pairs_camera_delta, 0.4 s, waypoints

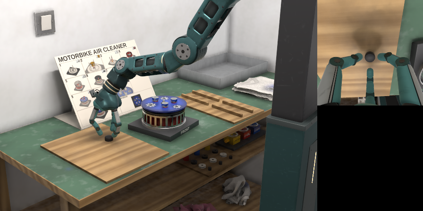R -180 92 1713, 0 93 36, 98 -8 19, 44, tips 0 -30 153, 26 15 152, -26 15 153. Base. Camera 1541, 0 -93 -36

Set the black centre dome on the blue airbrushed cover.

position x=-1 y=+18 z=+7 grip=+1 index index_x=+0 index_y=+0 index_z=+1 middle middle_x=+0 middle_y=+0 middle_z=+0 | base forward=+0 left=+0 turn_left=+0.0
